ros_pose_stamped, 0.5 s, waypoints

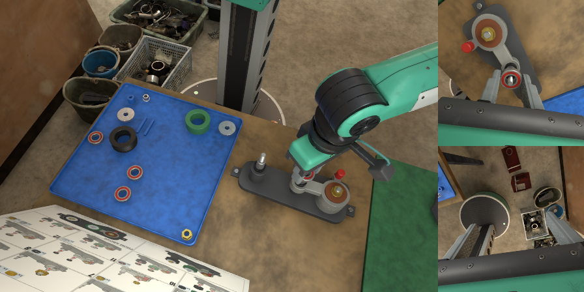R 398 -379 1161, 0 0 -100, 0 -100 0, 110. L 494 366 942, -1 0 -100, 84 -54 -1, 34. Camera 822 317 1472, -48 -20 -85, -44 89 4
right_pose: {position: {x: 0.3983, y: -0.3794, z: 1.1610}, orientation: {x: -1.000, y: 0.000, z: 0.002, w: 0.002}}
right_gripper: {position: 0.1100}
left_pose: {position: {x: 0.4940, y: 0.3657, z: 0.9425}, orientation: {x: -0.877, y: -0.480, z: 0.003, w: 0.002}}
left_gripper: {position: 0.0337}

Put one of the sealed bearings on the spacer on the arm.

right_pose: {position: {x: 0.3982, y: -0.3794, z: 1.1610}, orientation: {x: -1.000, y: 0.000, z: 0.002, w: 0.002}}
left_pose: {position: {x: 0.4943, y: 0.3660, z: 0.9177}, orientation: {x: -0.877, y: -0.480, z: 0.002, w: 0.002}}
left_gripper: {position: 0.0237}
